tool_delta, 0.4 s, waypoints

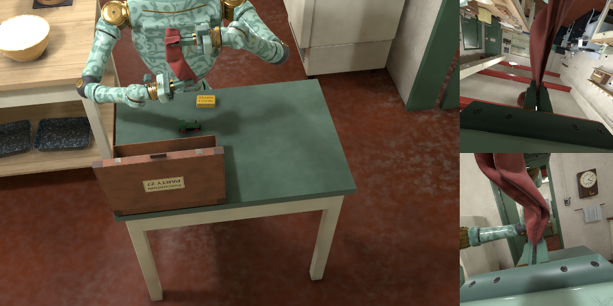R -169 1243 1382, 96 -24 13, 13 0 -99, 4. L -205 1055 1368, -99 0 -12, 12 0 -99, 4. Base. Camera 1542, -1 77 64, 100 2 0

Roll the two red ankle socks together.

R498504487500481500496 L500500501500500499496 B500500500
